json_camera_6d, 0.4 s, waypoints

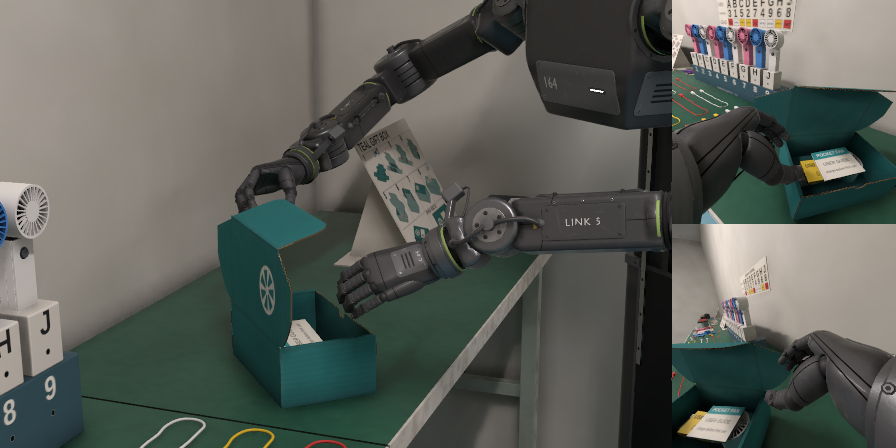R -103 -22 1647, 2 77 -64, -94 -20 -27, 38, tips 13 14 104, 18 65 105, 3 65 105, -10 65 102, -23 67 91. L 34 85 1380, -40 49 77, 87 -5 48, 36, tips 13 -15 105, 18 -64 105, 4 -63 105, -10 -64 102, -23 -66 92. Base. Camera 1369, -1 -97 -24
{"right": {"position": [-0.103, -0.022, 1.647], "rotation": [0.333, -0.604, -0.724, -0.943, -0.201, -0.266], "gripper": 0.038, "thumb": [0.013, 0.014, 0.104], "index": [0.018, 0.065, 0.105], "middle": [0.003, 0.065, 0.105], "ring": [-0.010, 0.065, 0.102], "little": [-0.023, 0.067, 0.091]}, "left": {"position": [0.034, 0.085, 1.380], "rotation": [-0.276, -0.868, 0.413, 0.875, -0.049, 0.482], "gripper": 0.036, "thumb": [0.013, -0.015, 0.105], "index": [0.018, -0.064, 0.105], "middle": [0.004, -0.063, 0.105], "ring": [-0.010, -0.064, 0.102], "little": [-0.023, -0.066, 0.092]}, "base": [0.000, 0.000, 0.000]}

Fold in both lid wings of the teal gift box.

{"right": {"position": [-0.194, -0.003, 1.642], "rotation": [-0.026, -0.850, -0.527, -0.999, 0.005, 0.041], "gripper": 0.038, "thumb": [0.013, 0.014, 0.104], "index": [0.018, 0.065, 0.105], "middle": [0.003, 0.065, 0.105], "ring": [-0.011, 0.065, 0.102], "little": [-0.023, 0.067, 0.091]}, "left": {"position": [-0.039, 0.085, 1.269], "rotation": [-0.235, -0.972, -0.015, 0.698, -0.179, 0.693], "gripper": 0.037, "thumb": [0.013, -0.015, 0.105], "index": [0.018, -0.063, 0.106], "middle": [0.004, -0.064, 0.105], "ring": [-0.010, -0.064, 0.102], "little": [-0.023, -0.066, 0.092]}, "base": [0.000, 0.000, 0.000]}
